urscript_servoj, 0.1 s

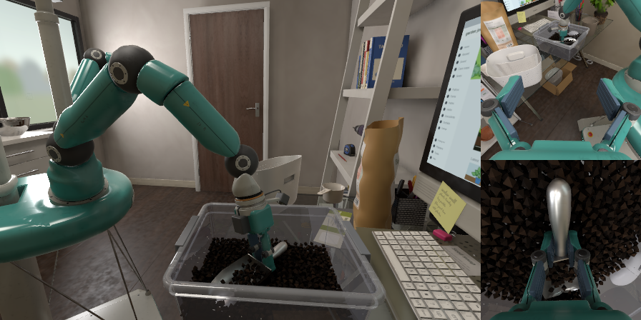R joints 52 34 89 -33 31 147, 374 -649 62, 8 -24 -97, 8 -97 24, 17. L joints 0 19 102 56 78 58, 445 39 407, -10 -96 -27, -99 13 -8, 96. Torso joints 535. Camera 73 -1009 427, 54 80 -26, 83 -56 -2
servoj([0.9058, 0.5990, 1.5487, -0.5734, 0.5361, 2.5609]) # right
rq_move(211) # right
servoj([-0.0019, 0.3363, 1.7719, 0.9704, 1.3553, 1.0199]) # left
rq_move(0) # left
set_torso([0.535])

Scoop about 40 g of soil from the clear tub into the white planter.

servoj([0.9031, 0.6029, 1.5444, -0.6165, 0.5747, 2.5889]) # right
rq_move(255) # right
servoj([-0.0021, 0.3350, 1.7731, 0.9705, 1.3552, 1.0198]) # left
